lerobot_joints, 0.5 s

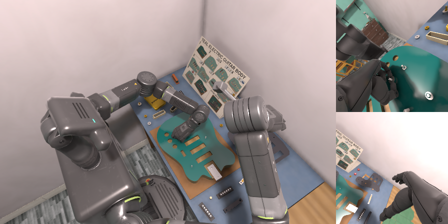R joints 106 39 -57 102 77 -111 55, 447 -183 1339, 0 0 -100, 100 0 0, 96, tips 15 -12 123, 21 106 124, 4 106 125, -13 107 122, -28 104 102. L joints 70 21 -95 79 101 -99 -132, 364 115 869, 0 0 -100, 98 -19 0, 8, tips 18 -31 106, 18 -62 108, 7 -45 63, -10 -43 56, -22 -42 51. Torso joints 379. Base. Camera 126 -319 1890, 21 50 -84, 86 -51 -9
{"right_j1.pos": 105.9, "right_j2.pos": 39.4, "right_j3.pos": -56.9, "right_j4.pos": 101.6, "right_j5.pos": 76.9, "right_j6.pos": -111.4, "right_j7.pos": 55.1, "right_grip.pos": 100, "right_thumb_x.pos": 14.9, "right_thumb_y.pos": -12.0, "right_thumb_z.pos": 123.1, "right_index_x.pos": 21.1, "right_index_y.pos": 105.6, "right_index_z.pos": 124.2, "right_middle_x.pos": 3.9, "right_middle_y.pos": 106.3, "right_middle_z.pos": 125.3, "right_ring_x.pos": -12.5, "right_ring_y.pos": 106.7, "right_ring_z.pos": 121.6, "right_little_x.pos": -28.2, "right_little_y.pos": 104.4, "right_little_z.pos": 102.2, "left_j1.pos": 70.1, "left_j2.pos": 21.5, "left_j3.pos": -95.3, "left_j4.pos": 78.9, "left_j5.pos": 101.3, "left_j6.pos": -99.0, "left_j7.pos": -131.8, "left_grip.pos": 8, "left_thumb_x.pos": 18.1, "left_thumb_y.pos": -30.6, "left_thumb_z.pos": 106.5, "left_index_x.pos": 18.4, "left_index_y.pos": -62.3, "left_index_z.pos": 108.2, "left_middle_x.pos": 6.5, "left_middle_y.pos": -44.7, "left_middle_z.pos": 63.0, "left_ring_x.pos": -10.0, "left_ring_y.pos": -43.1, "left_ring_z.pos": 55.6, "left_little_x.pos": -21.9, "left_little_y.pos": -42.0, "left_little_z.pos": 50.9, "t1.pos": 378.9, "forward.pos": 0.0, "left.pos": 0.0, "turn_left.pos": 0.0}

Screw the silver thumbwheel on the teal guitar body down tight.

{"right_j1.pos": 105.8, "right_j2.pos": 39.4, "right_j3.pos": -56.9, "right_j4.pos": 101.7, "right_j5.pos": 76.9, "right_j6.pos": -111.4, "right_j7.pos": 55.2, "right_grip.pos": 100, "right_thumb_x.pos": 14.9, "right_thumb_y.pos": -12.0, "right_thumb_z.pos": 123.1, "right_index_x.pos": 21.1, "right_index_y.pos": 105.6, "right_index_z.pos": 124.3, "right_middle_x.pos": 3.9, "right_middle_y.pos": 106.3, "right_middle_z.pos": 125.3, "right_ring_x.pos": -12.6, "right_ring_y.pos": 106.7, "right_ring_z.pos": 121.6, "right_little_x.pos": -28.2, "right_little_y.pos": 104.3, "right_little_z.pos": 102.2, "left_j1.pos": 69.6, "left_j2.pos": 24.5, "left_j3.pos": -93.6, "left_j4.pos": 79.5, "left_j5.pos": 105.0, "left_j6.pos": -94.8, "left_j7.pos": -122.8, "left_grip.pos": 18, "left_thumb_x.pos": 17.0, "left_thumb_y.pos": -24.3, "left_thumb_z.pos": 106.6, "left_index_x.pos": 16.6, "left_index_y.pos": -68.6, "left_index_z.pos": 108.3, "left_middle_x.pos": 6.5, "left_middle_y.pos": -44.2, "left_middle_z.pos": 66.0, "left_ring_x.pos": -10.1, "left_ring_y.pos": -42.8, "left_ring_z.pos": 56.5, "left_little_x.pos": -21.7, "left_little_y.pos": -42.0, "left_little_z.pos": 52.4, "t1.pos": 379.4, "forward.pos": 0.0, "left.pos": 0.0, "turn_left.pos": 0.0}
